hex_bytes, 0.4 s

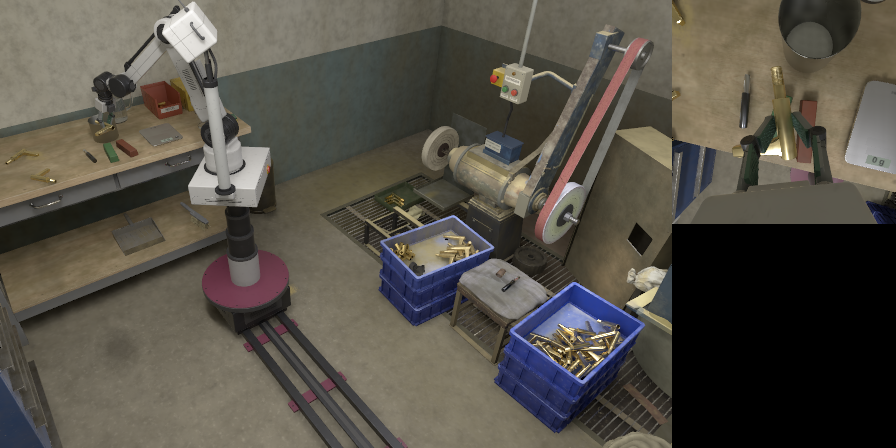R -1123 1127 2317, -29 94 18, 53 0 85, 25. Base. Camera 2179, 0 60 80, 100 -1 0

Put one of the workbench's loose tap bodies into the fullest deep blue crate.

800800800800800800FFF57AB005EA
